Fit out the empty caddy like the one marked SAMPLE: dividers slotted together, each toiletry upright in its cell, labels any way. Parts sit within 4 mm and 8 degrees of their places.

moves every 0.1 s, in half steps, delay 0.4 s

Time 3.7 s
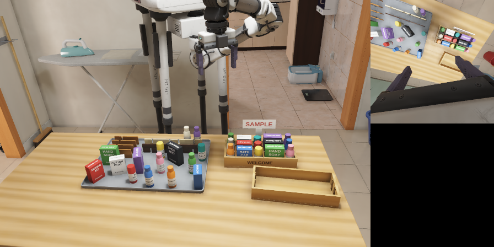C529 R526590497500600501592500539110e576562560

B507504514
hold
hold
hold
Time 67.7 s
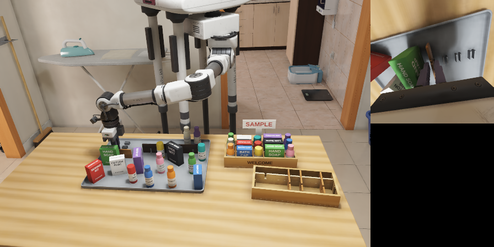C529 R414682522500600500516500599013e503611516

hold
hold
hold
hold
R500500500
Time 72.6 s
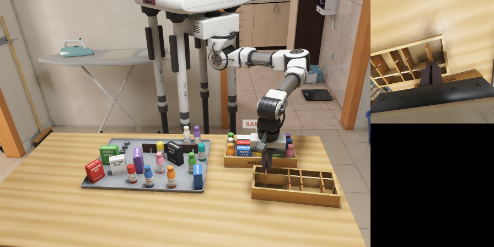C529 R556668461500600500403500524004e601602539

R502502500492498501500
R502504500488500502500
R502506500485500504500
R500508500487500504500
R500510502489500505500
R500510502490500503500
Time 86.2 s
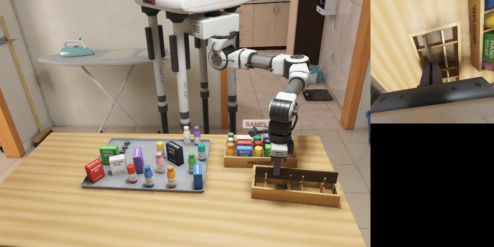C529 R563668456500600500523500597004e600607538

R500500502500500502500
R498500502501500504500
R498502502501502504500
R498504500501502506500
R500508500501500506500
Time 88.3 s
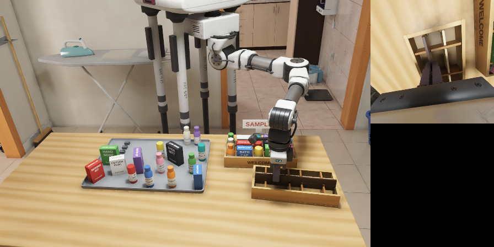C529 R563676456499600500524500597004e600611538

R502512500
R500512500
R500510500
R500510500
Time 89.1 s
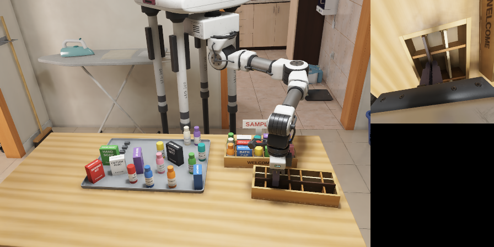C529 R563680456500600500524500597004e600613538

hold
hold
R500502500500502500510
R500502500500502500509
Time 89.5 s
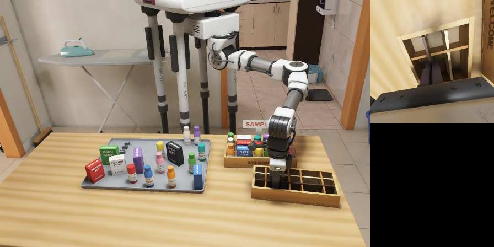C529 R563682456500600500524500597004e600614538

hold
hold
R500500500
hold
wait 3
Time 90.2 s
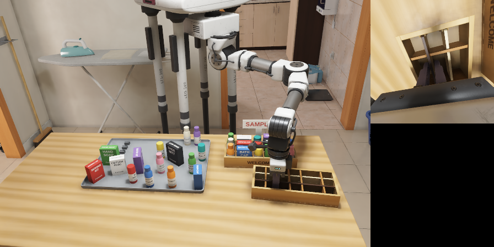C529 R563683456500600500525500597013e600614538

hold
R500476500
R494452501500498500500
R469442506500496500500
R440446512500494500540
R419458515500492500540e482484483
R407468517500492500540e477490478
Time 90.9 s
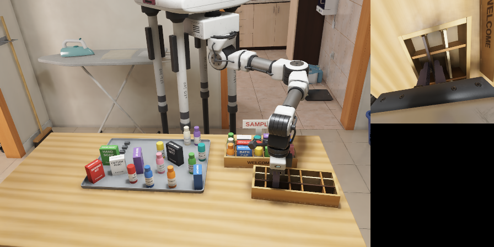C529 R563679456500600500525500597013e600613538

R404478519500492500540
R405480517500492500540
R404486519500492502540
R402486518500490502527
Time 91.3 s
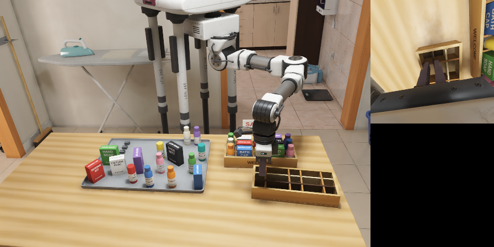C529 R549669459500600500520500598013e598608536

R402486518500490500500
R402488518500492500500
R404490519500492502500
R411494517500492502500
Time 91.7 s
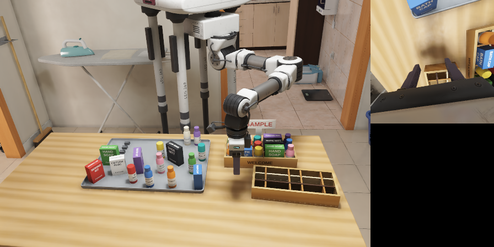C529 R529665463500600500514500599069e591605530

R432502512500494500500
R456508508500496500500
R477506505
R490504503
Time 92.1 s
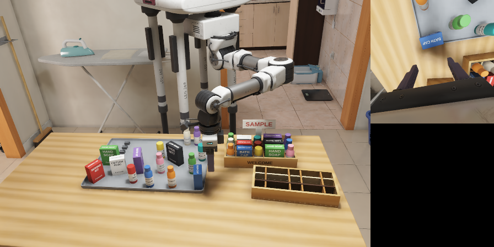C529 R507662467500600500507500600074e581604523

R496502501
hold
hold
hold
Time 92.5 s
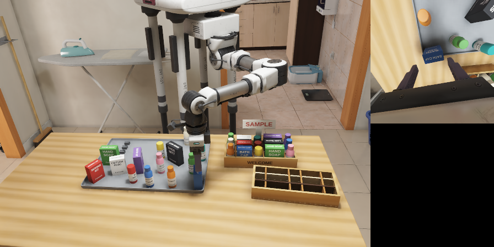C529 R499663469500600500504500600074e574604519

hold
R498516502
R495534503
R495544505
R497546504
R498538502
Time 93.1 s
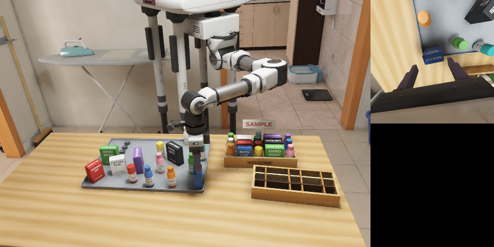C529 R499663469500600500504500600074e574604519

R498526500
R500514500
hold
R500500500500498500500
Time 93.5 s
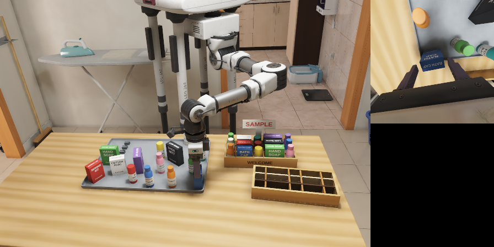C529 R498672470500600500504500600074e573608519

R500498500500498500474
hold
hold
hold
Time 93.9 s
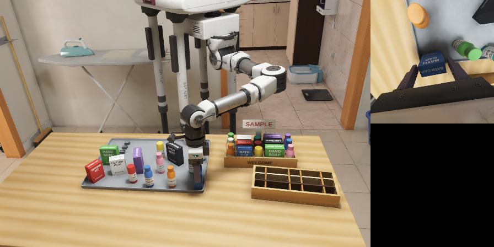C529 R498676470500600500504500600074e573610519

hold
hold
hold
hold
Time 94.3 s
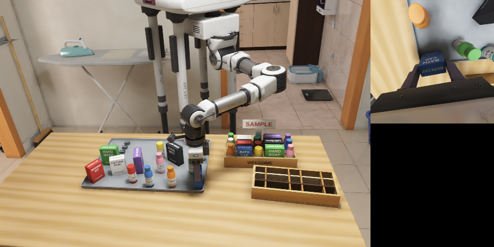C529 R498675470500600500503500600058e573610519

R500472500500500500490
R508444499500498500500
R536436499500486500500
R569444496500472500500
R588462494502466500500e558486535
R594478493502464500500e557496537
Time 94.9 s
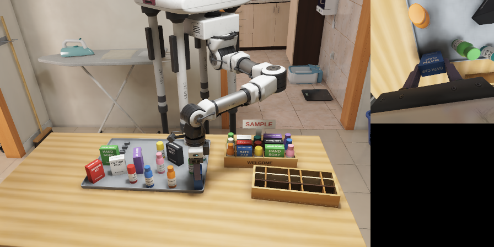C529 R498673470500600500503500600056e573608519

R596490494500462500500
R596492494500462500500
R596496494500462500500
R596498494500462500500
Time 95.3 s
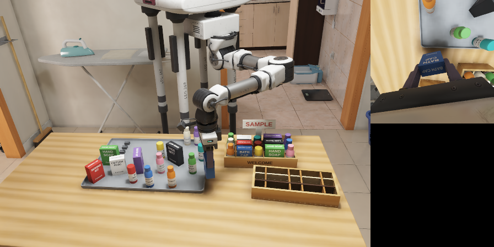C529 R510661469500600500486500599055e582603524

R596498494500462500500
R594496493500462500500
R596496494500462498500
R596498494500462498500
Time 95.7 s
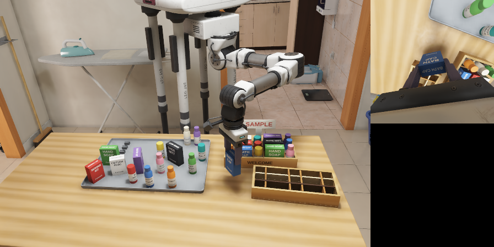C529 R531659467500600500458500591055e594602533

R596498494500462500500
R596498494500464500500
R596498494500464500500
R594498493500462500500
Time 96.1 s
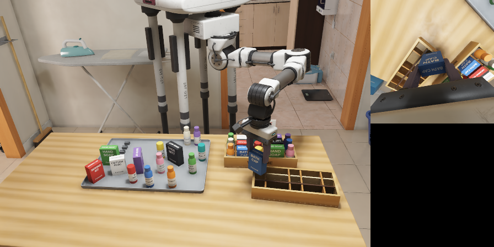C529 R552659466500600500434500575055e602601541

R594500493500462500500
R590504495500464498500
R571510496500472498500
R547514497500482500500
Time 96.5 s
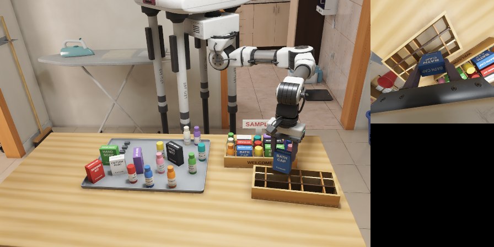C529 R573659464500600500416499554055e608601548

R525512497500490500500
R512506500
R504502501498498500500
R502500500
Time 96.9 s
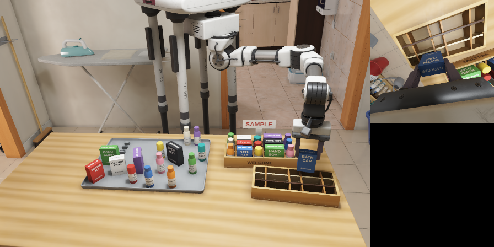C529 R592660463500600501405500530055e610601551

R500500500500500500500
hold
hold
hold
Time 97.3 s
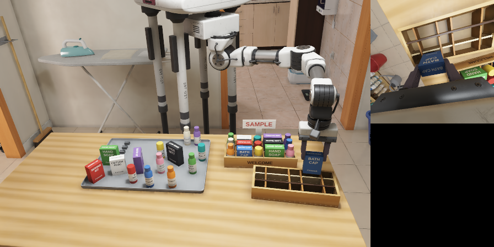C529 R595661463500600500403500525055e611602552

hold
R500514502500498498500
R500530502
R498538502
R500536500
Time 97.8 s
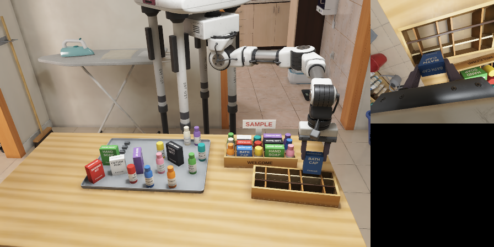C529 R595661463500600500403500525055e611602552

R500536500
R500534500
R500528500
R500520500
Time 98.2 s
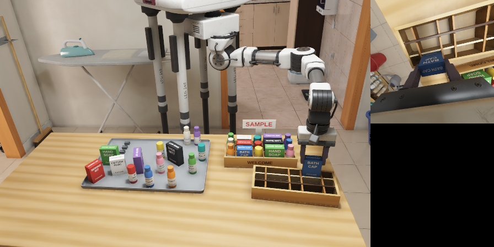C529 R595667463500600500403500524055e611605552

R500510500
hold
hold
R500500500500500500510
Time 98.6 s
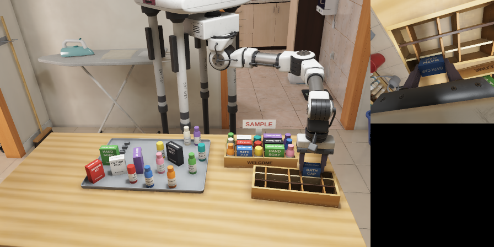C529 R595674463500600500403500524055e611608551

R500500500500500500508
hold
hold
hold
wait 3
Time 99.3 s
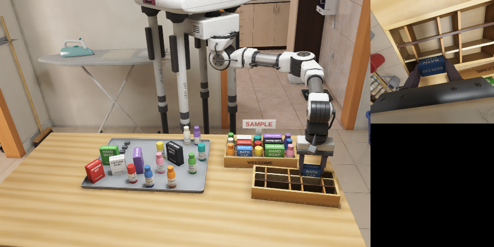C529 R595675463500600500403500524056e611609551

R500474500
R494448501
R460444508500506500500e500476502
R425456515500514500483e497480495
R405472517500518500500e493484491
R396484517500520500500e488492482
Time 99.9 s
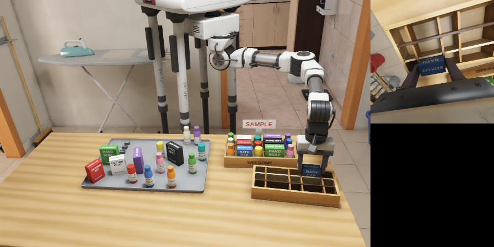C529 R595673463500600500403500524063e611608551

R394492519502520500500
R394496519502520500500
R396500519500520500500
R394500519500520502500
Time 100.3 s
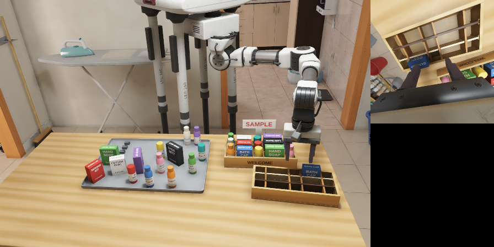C529 R581663466501600500405501532063e610603551

R394500519500520502500
R394500519502520502500
R394500519502518500500
R394498519500518500500
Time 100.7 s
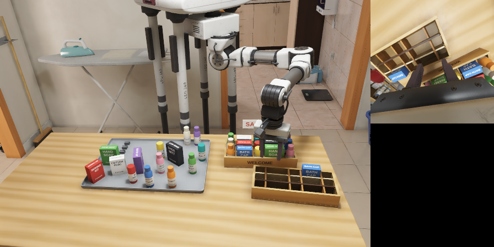C529 R558662470501600500412501547046e607602546

R396498519500520502500
R396500519500520502500
R396500519500520500500
R394498519500520500500
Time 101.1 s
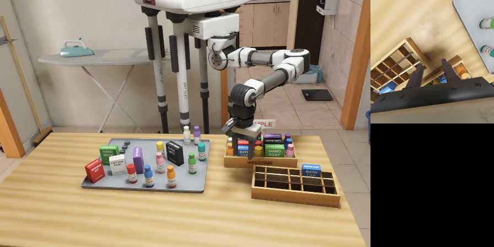C529 R535662475501600500419501559046e599601538

R394498519500520500500
R396500519500520502500
R396500519500520502500
R396500519500518500500e424508465
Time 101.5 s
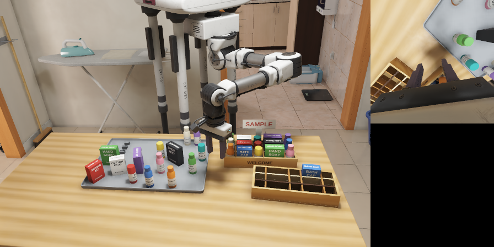C529 R513662479501600500429501571046e588601528

R394498519500518500500
R394498519500520502500
R396498519500520502500
R396500519500520500500
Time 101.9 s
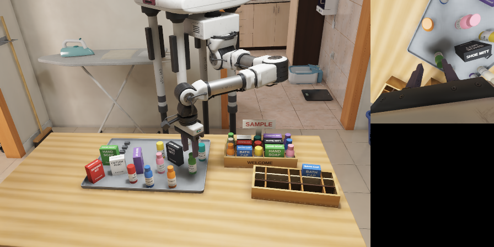C529 R490661484500600500441500581046e572601519

R394500519500520500500
R394500519500520502500
R396500521498520502500
R396500521498520500500
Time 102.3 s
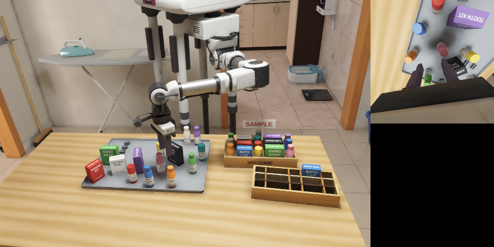C529 R467661488500600500453500588046e553602513

R396504519500518500500
R402508518500518502500
R425512513500514502500
R452512509500510502500
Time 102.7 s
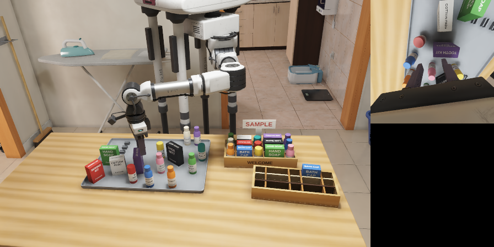C529 R444661492500600500467500594046e532602511

R475510504
R488506500
R494502499
hold
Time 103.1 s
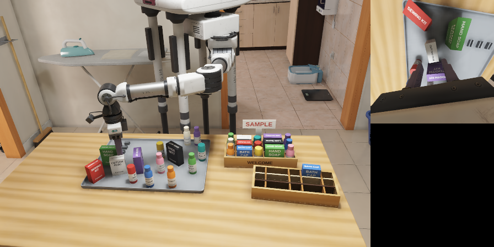C529 R423663497500600500480500598046e512604514

R500500500500502500500
hold
hold
R502516498
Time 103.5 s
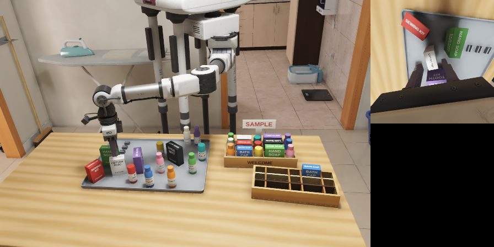C529 R420664497500600500482500598046e508604515

R503532494
R503540494
R502540498
R500534500
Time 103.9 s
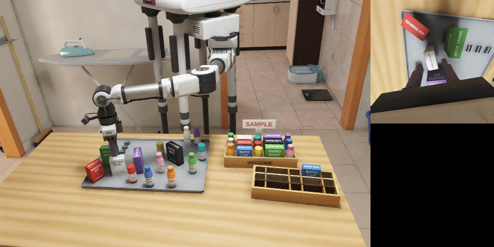C529 R420664497500600500483500598046e508604515

R500524500
R500512500
hold
R500500500
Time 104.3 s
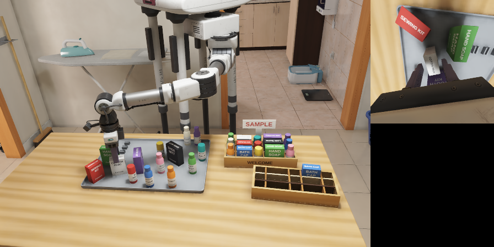C529 R420672496500600500483500598046e509608514

R500500500500500500474
hold
hold
hold
hold
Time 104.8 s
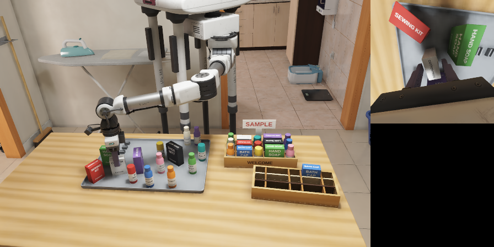C529 R420675496500600500483500598046e508610514

hold
hold
R500500500498500500490
hold
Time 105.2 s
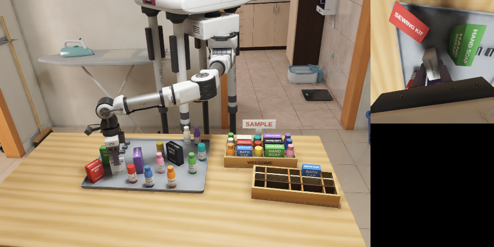C529 R420675496500600500483500598028e508610515

R500500498500500500500
hold
R500500500
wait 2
R500472500
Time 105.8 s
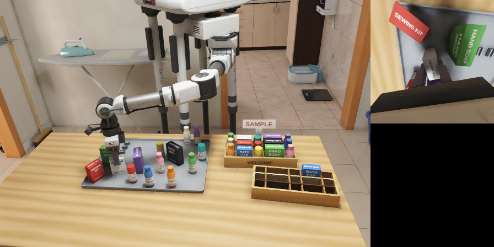C529 R420675496500600500482500598028e508610515

R500442500
R500416500
R504404501
R527410494
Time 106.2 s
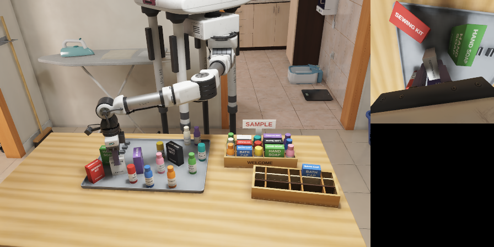C529 R420675496500600500482500598027e508610515

R555430484500504500500
R580458475502506500500
R597480472502506498500
R603494470500506498500e594502489
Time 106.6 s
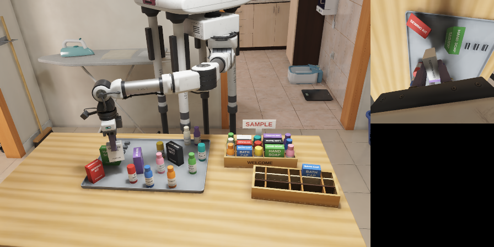C529 R421656496500600500483500598027e509601515

R603498470500508500500
R604500468500508500500
R604502468500508498500
R604502468500508498500
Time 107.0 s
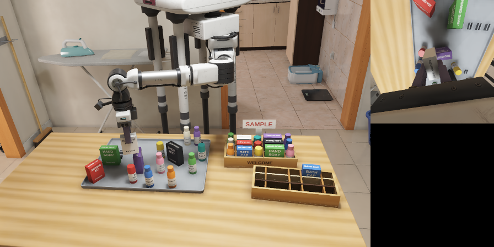C529 R439648490500600500487500599027e524596512

R603502470502506498500
R603502470502506500500
R604502468500508500500
R604502468500508498500
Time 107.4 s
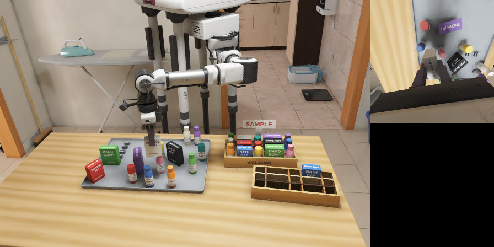C529 R462648484500600500493500600027e545597512

R603502470500506498500
R603502470500506500500
R604500468500508500500
R604500468500508498500
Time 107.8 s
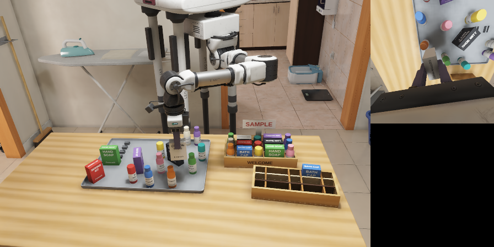C529 R485649477499600500498500600027e564598516

R604502468500506498500
R604502468500506500500e546510529
R603502470500508500500e541512526
R603502470500508500500
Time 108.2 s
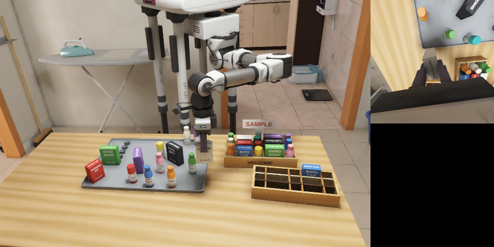C529 R507649470499600500504500600027e578598522

R604500468500506498500
R604500468500506498500
R603502470498508500500
R603502470498508500500
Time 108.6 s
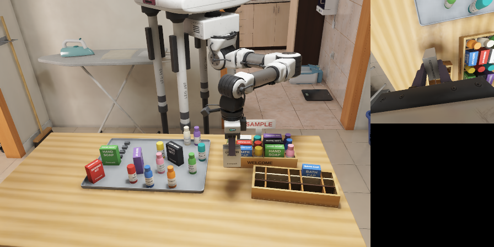C529 R530649463499600501510500600027e589600529

R603502470500506500500
R603502470500506498500
R604504468500508498500
R602506468500508498500
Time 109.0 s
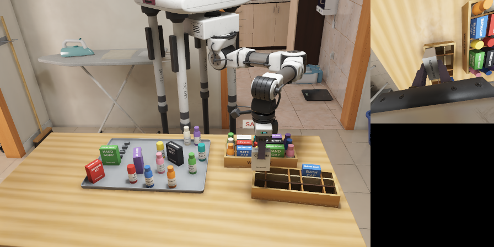C529 R553650456499600500515500599027e595601534

R597510472498506500500
R574512478498504500500
R546514486500504498500
R523510491
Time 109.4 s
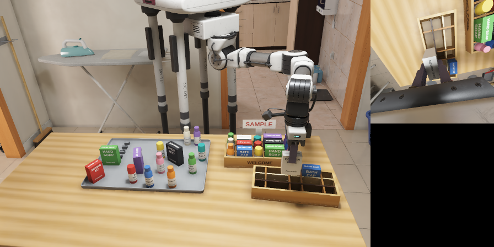C529 R575650449499600501521499598027e597601536

R513506496
hold
hold
R500500500
